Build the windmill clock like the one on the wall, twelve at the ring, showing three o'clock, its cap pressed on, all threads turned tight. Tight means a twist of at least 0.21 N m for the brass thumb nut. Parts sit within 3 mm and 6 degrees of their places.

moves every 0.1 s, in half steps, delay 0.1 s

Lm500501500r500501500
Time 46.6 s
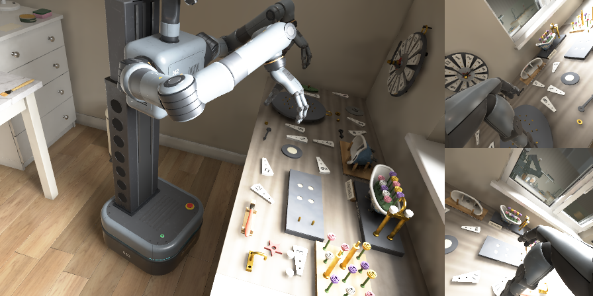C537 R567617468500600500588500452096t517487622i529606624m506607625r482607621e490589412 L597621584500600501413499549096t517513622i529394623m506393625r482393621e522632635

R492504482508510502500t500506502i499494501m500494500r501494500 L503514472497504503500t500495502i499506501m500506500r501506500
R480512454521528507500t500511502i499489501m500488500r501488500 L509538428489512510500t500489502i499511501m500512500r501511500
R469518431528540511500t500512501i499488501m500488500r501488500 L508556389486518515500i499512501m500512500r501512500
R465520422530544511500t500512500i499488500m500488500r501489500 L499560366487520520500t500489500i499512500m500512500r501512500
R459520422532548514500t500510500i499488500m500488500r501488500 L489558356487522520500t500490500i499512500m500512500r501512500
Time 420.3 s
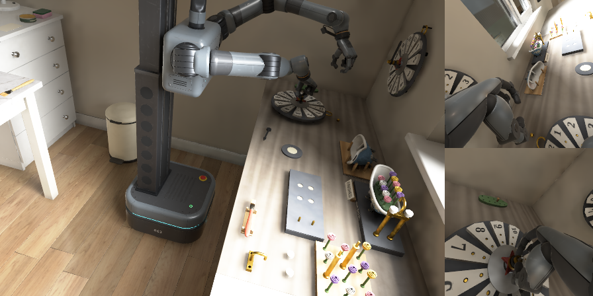C537 R628673609500600500587500549005t517530608i525558609m506545564r486543556e558606522 L653625588500600500447500585015t517475607i526432609m506456574r487460566e566577654

Rt500497500i500503500 Lt500499500i500502500r500500501
Rt500494501i501508500m500500502r500499502 Lt500493498i499507497m500500498r500500498
Rt501494502i501509500m500499506r500499505 Lt499500500i500501500m500499500r500501500
Rt501497500i501505500m500500506r500498506 Lt501495499i500504499m500500498r500500499
Rt501500500i500501500m500500506r500498506 Lt500502501i500496502m500500501r500500501
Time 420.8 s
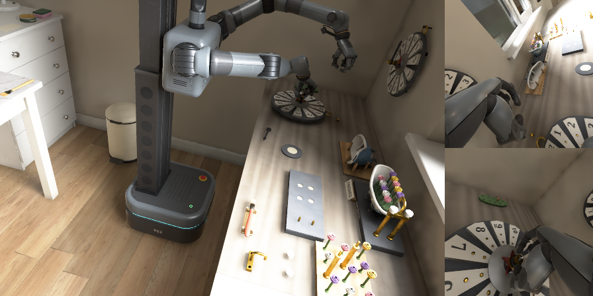C537 R628673609500600500587500549014t517525608i526566609m506544566r487542559e558606523 L654625588500600500447500585008t517471606i525438607m506456574r487460565e566577654

Rt500503499i500498500m500500506r500499505 Lt500502501
hold
Rr500500502
R500498500
R500496500t500501500r500500501
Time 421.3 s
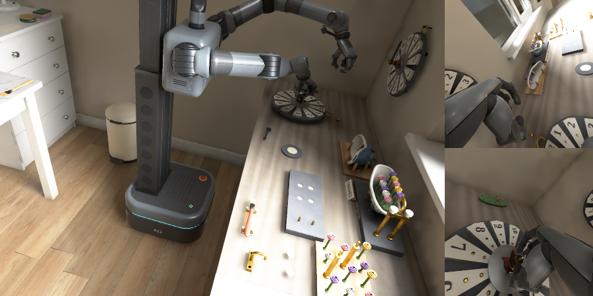C537 R629673609500600500587500549012t517527608i526565609m506544574r487540566e558606523 L654625588500600500447500585012t517474607i526434609m506456574r487460566e566577654

R500494500
R499488498
R496470491
R495450478500498500500
R487436450e496450439
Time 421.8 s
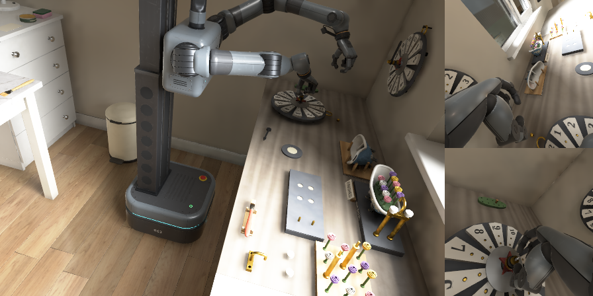C537 R628668608500600500587500549011t517527608i526565609m506544574r487540567e558604521 L654625588500600500447500585012t517474607i526434609m506456574r487460566e566577654

R480432421
R474446401
R470470392
R468490390e469480396
R470498390500498502500e462484401 L498500500500502500500
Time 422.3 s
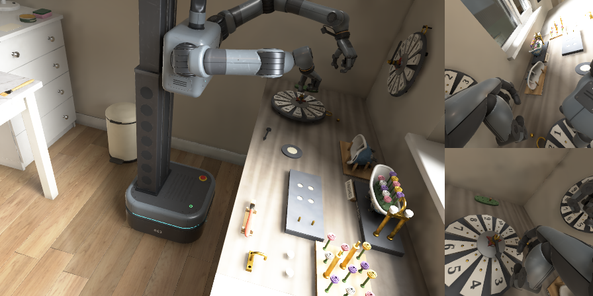C537 R621655581501600500587499550011t517527608i526565609m506544574r487540567e552592492 L654625588500600500447500585012t517474607i526434609m506456574r487460566e566577654

R470502392e455490405 L491500496500508500500
R470502392e449492412 L478502487500518500500
R468502390500498502500e442492416 L452504468500540500500
R469502388e435494419 L429510450500560500500
R469502388e429492426 L417520441500572500500
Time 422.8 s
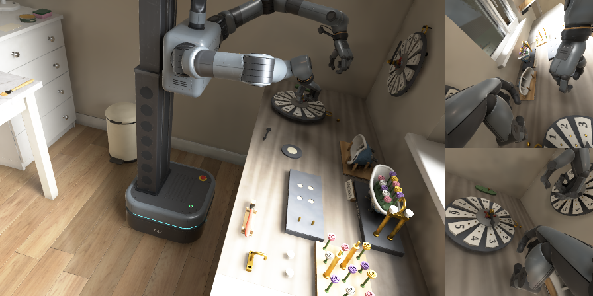C537 R613655555501600501586499551011t517527608i526565609m506544574r487540567e541590472 L646626583500600500467500594012t517474607i526434609m506456574r487460566e566578655

R469502388 L412532436500578500500
R471502388 L408552435500580500500
R470502390498498501500 L408570435500580500500e530530468
R470500392 L410582438500580502500e533530456
R470500392 L410586438500580502500e535536449
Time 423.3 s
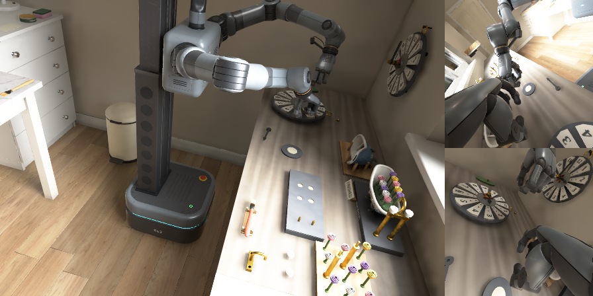C537 R604655522501600500585500552011t517527608i526565609m506544574r487540567e516589452 L619641565500600500546500589012t517474607i526434609m506456574r487460566e573585648

R470502390 L410588438500580500500e534542442
R470508392500498502500 L410588438500580500500e533542432
R471522399 L410588438500578500500e528542424
R475534406 L410586438500578500500e524546415
R481532432 L415576441500574500500e517542411
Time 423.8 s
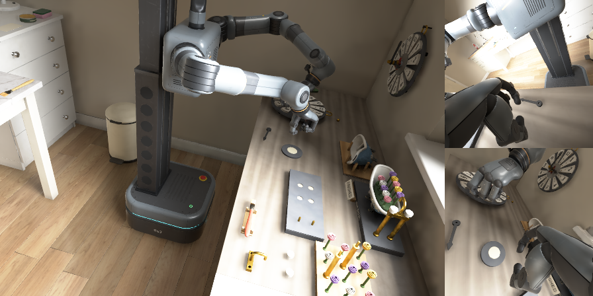C537 R597658496500600500585500553011t517527608i526565609m506544574r487540567e499589446 L597663550500600500592500540012t517474607i526434609m506456574r487460566e580595633

R490524463 L425562445500566500500e508536414
R495512485 L445540462500548500500e501520436
R499504498 L468518480500528500500e498510467
L487504493
L496502499500502500500
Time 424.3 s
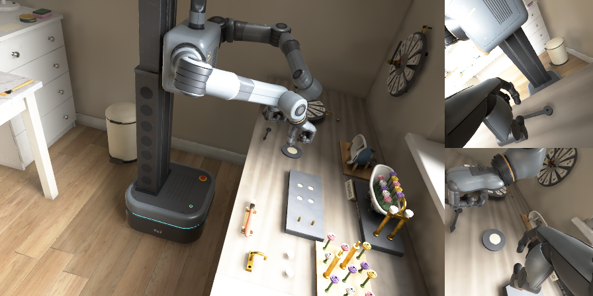C537 R595663489500600500585500553011t517527608i526565609m506544574r487540567e494590445 L582675539500600500600500494012t517474607i526434609m506456574r487460566e582602614

hold
hold
R499500498
L500498500
hold
hold
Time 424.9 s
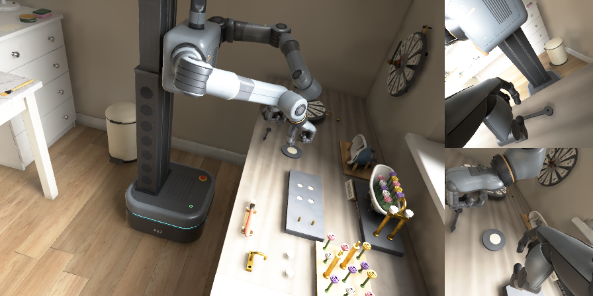C537 R595662489500600500585500553011t517527608i526565609m506544574r487540567e494590445 L582675539500600500600500495012t517474607i526434609m506456574r487460566e582603614

hold
R501500502
hold
L501500502
R500498502
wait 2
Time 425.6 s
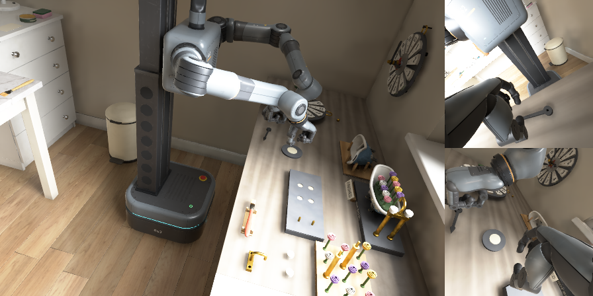C537 R595662489500600500585500553011t517527608i526565609m506544574r487540567e495590445 L582675539500600500600500495012t517474607i526434609m506456574r487460566e582603614

L499510504
L496522509
L494540515
L493554519500498500500
L494558517e500520510
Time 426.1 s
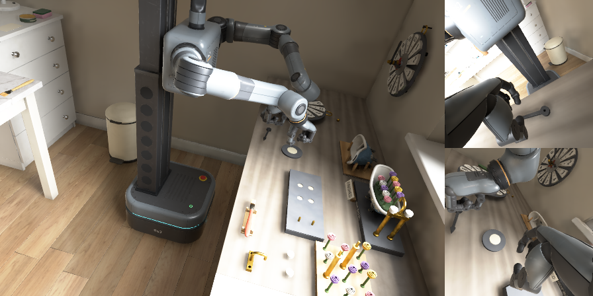C537 R595662489500600500585500553011t517527608i526565609m506544574r487540567e495590445 L581680541500600500600500494012t517474607i526434609m506456574r487460566e582605615

Re502498500 L495552513
R500500500 L497542505500498498500
L498532501
L500520502
L502510500
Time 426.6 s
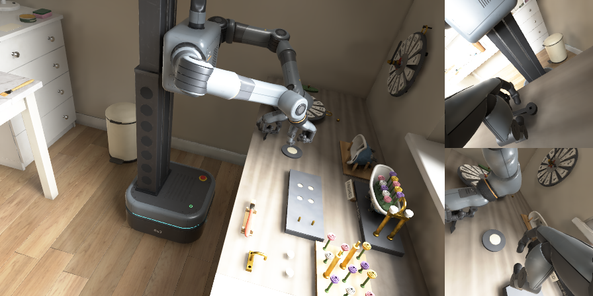C537 R595663489500600500585500553011t517527608i526565609m506544574r487540567e495590445 L580693544500600500600500496012t517474607i526434609m506456574r487460566e582610616

hold
Li500500501
Lt500500501
hold
Lt500498501i500502501
L500506498t500496501i500504501
L501504496
Li500504500
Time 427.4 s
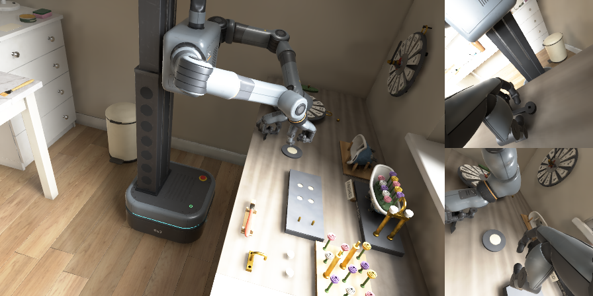C537 R595662489500600500585500553011t517527608i526565609m506544574r487540567e495590445 L580693544500600500600500496010t517472607i526435608m506456574r487460566e582610615

Lt500498500i500504500
Li500504500
Lt500498501i500504501
Li500504501
Lt499497501i499504501
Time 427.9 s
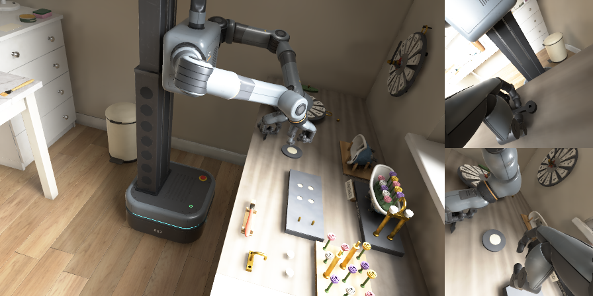C537 R595662489500600500585500553011t517527608i526565609m506544574r487540567e495590445 L580693543500600500600500496003t518468607i525441608m506456574r487460566e582610615

Lt499497500i499505500
Lt499496500i499505500
Lt500499500i500502500
Lt500499499i500501499
Lt501497498i500503497m500500497r500500497
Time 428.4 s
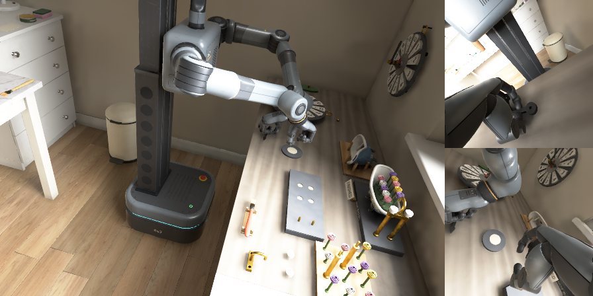C537 R595662489500600500585500553011t517527608i526565609m506544574r487540567e495590445 L580693543500600500600500496000t517466607i525446609m506456574r487460566e582610615

Li500503498
Lt501496499i500504499m500500497r500500497
Lm500500497r500500497
Lm500500497r500500497
hold
